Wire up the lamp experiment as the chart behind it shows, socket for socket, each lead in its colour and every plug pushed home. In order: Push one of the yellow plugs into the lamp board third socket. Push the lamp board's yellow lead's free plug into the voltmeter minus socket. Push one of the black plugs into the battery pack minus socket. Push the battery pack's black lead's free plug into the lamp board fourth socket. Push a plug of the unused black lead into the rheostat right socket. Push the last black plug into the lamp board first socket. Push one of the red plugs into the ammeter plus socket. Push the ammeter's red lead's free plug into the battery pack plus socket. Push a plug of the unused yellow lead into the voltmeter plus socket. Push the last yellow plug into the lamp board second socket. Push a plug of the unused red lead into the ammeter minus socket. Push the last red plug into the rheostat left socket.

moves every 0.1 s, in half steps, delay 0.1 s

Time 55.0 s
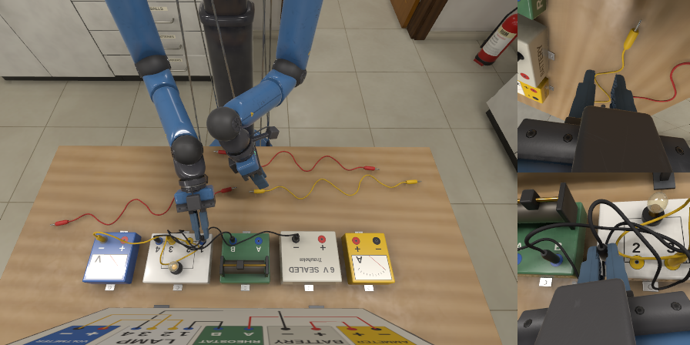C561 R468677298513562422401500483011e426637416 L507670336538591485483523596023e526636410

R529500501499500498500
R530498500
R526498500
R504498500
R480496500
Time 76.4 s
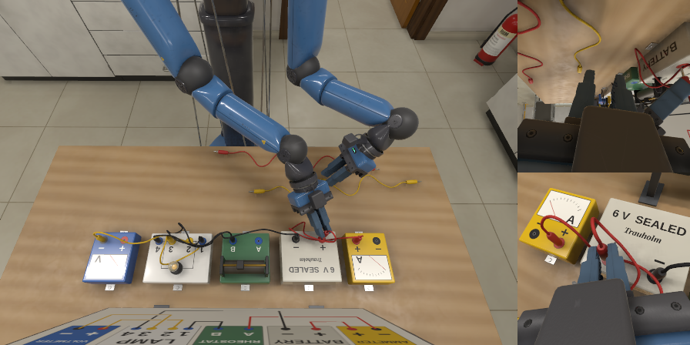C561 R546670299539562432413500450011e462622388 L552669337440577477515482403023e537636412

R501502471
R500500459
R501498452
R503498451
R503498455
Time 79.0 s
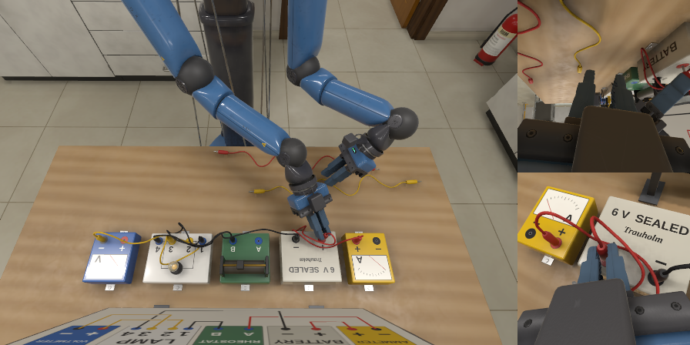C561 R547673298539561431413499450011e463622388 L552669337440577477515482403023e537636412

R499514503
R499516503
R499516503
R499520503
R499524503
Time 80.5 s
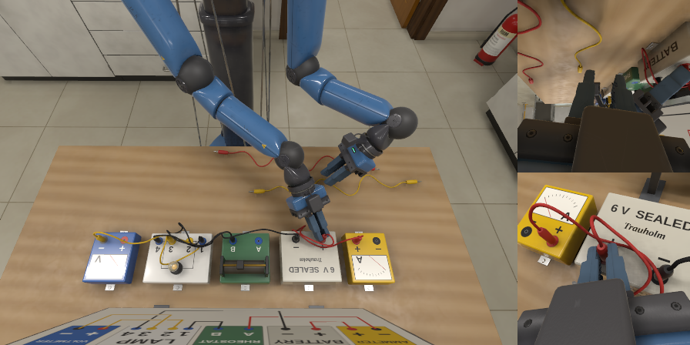C561 R546676298540558429413499451011e463622388 L552669337440577477515482403023e537637412

hold
hold
R505504496503500501512
R504504498
hold
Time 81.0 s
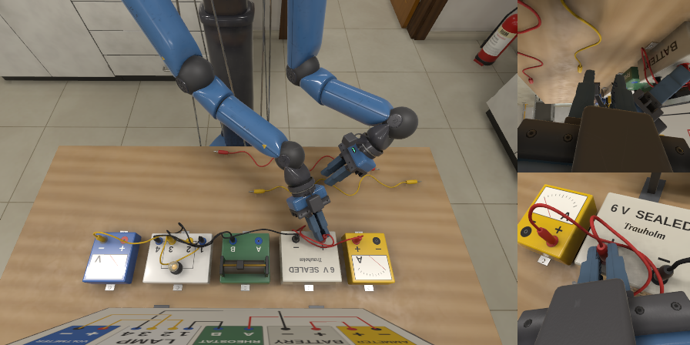C561 R546676298539559429413499451011e463621388 L551669337440577477515482403023e537636412

R501504502
R496498506
R480490524
R461480541
R437476551
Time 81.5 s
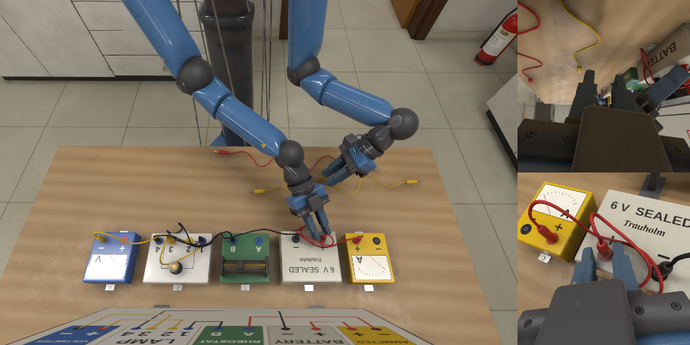C561 R545675300539559430413499451023e461624390 L552669337440577477515482403023e537636412

R414472552 L494498502
R398474546 L473496503501502502500
R391478540 L447492503503504503500
R386480533 L422498505510510504500
R382482529 L403508507514514507500
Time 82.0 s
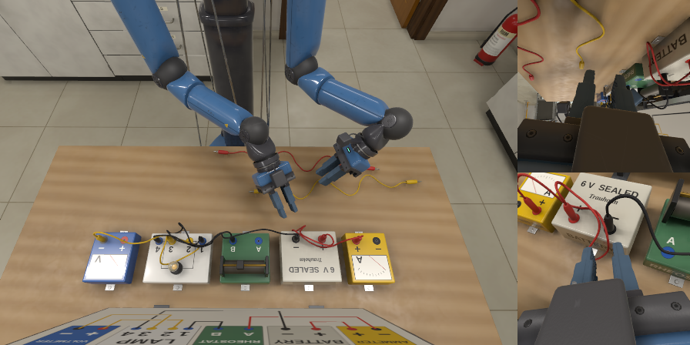C561 R521669313540559430413500451023e438635407 L546668337439576479513483402023e535637413

R380486525 L395524508517514508500
R382488520 L399538508516514506500
R383488515 L418544507511512506500
R380490514 L441546504509508505500
R381492512 L461542501506504504500
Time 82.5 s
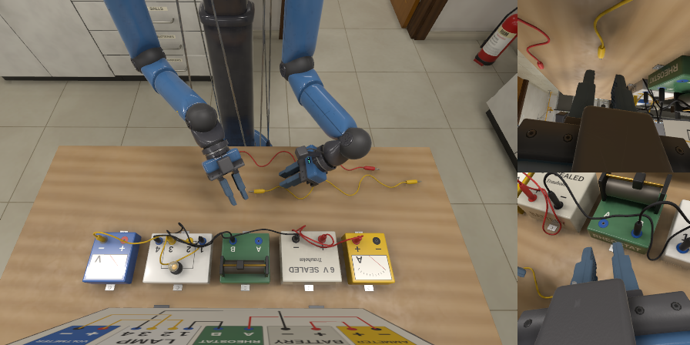C561 R488664319540559430413500450023e420636425 L519675339433574497501497400023e532637416

R380492510 L478532500
R379494508 L489518500
R381496505
R380498503
R379500502
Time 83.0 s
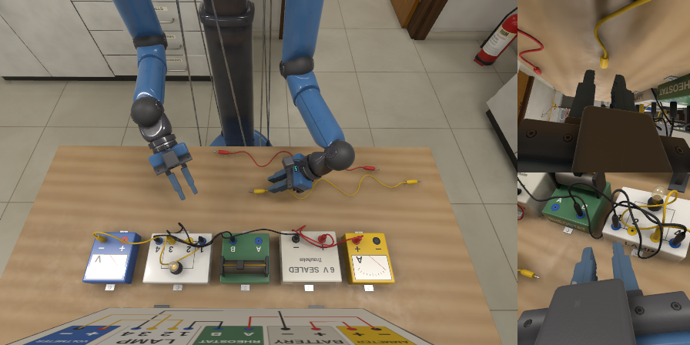C561 R455662321540559430413500450023e421634441 L513682339432573501499500400023e532637416

R377502498
R378502495
R378504495
R378504495
R378506493500500500500
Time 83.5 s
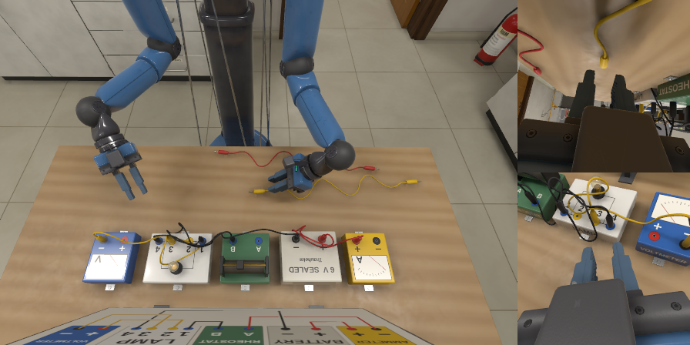C561 R422662321540559429413499450023e431635435 L513682339432573500499500400023e532637416

R382510494
R398510496
R418510496
R440508497
R459506500
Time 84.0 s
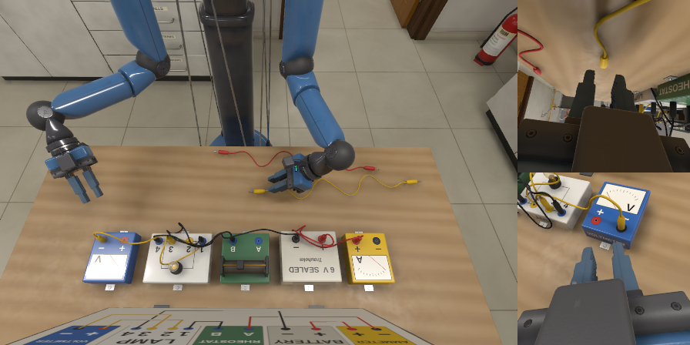C561 R394664319540558429413500450023e424637419 L513682339432573500499500400023e532637416

R479504502
hold
hold
hold
L481508502500494500500
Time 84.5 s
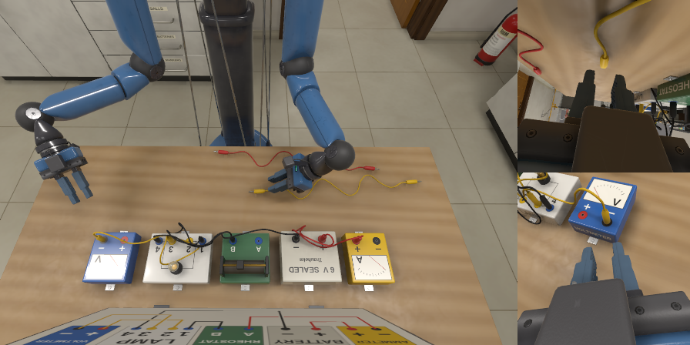C561 R388665319540559429413499450023e421637417 L513682339432573501499500400023e532637416

L464520502500488500500
R498500501 L462532503500490500500
L468538501500494500500
L478534500500496500500
L489524500
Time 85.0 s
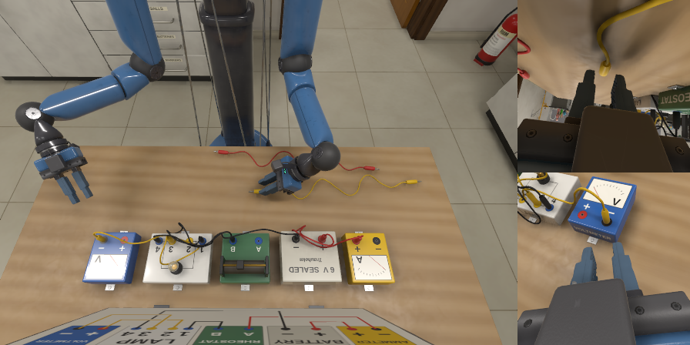C561 R388665320540559429413499450023e421637417 L506689339432573496506500400023e531637419

L496512500
L498504501
L498502501500500500477
hold
hold
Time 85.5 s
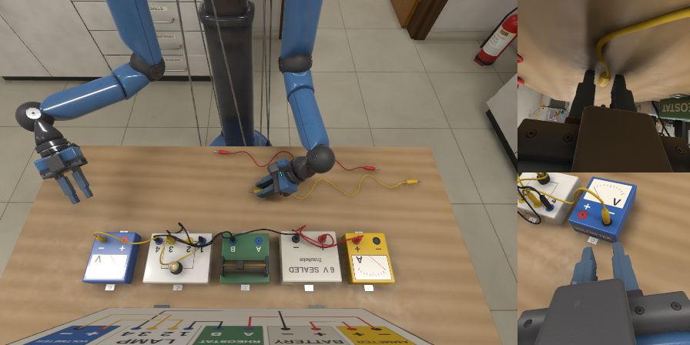C561 R388665320540559429413499450023e421637417 L504692339432573495507500400023e531637420

hold
hold
hold
L494476501497502499500
L485448500494508496500
R500498500 L469436498479522487500
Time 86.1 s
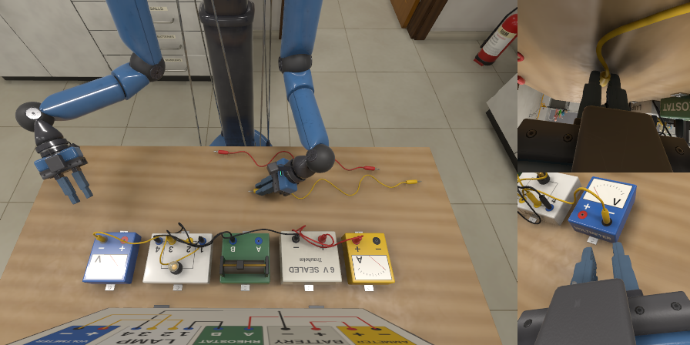C561 R388665319540559429413499450023e421637417 L504690339432573495506499400011e531637420

L451438497467536479500
L438446496460544478500
L431456490457546477500
L425462487457546475500
L417466483457546475500
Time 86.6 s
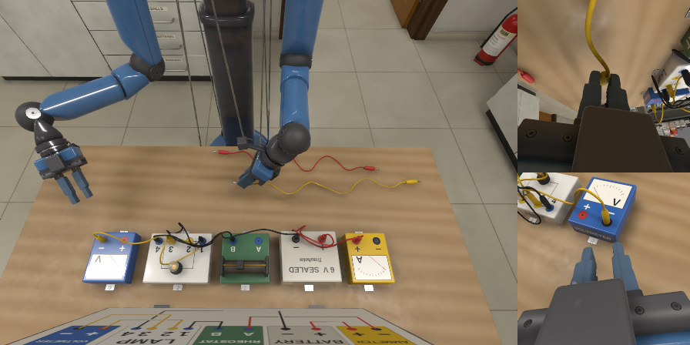C561 R388665320540559429413499450023e421637417 L490675338446583492471472409011e532637421

L411470479457546475500
L407474475457546475500
L405478471457546475500
L404480469457546477500
L404482465457546477500
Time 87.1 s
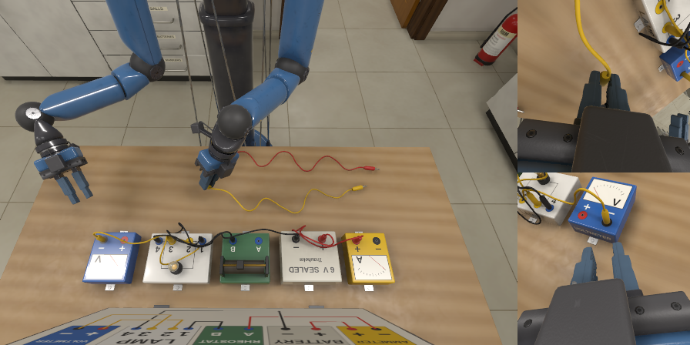C561 R388665319540559429413499450023e421637417 L465667331462589476427455448011e527636411

L406486462457544475500
L408488459457544475500
L413492454457546475500
L417496453457546475500
L421502451457546475500
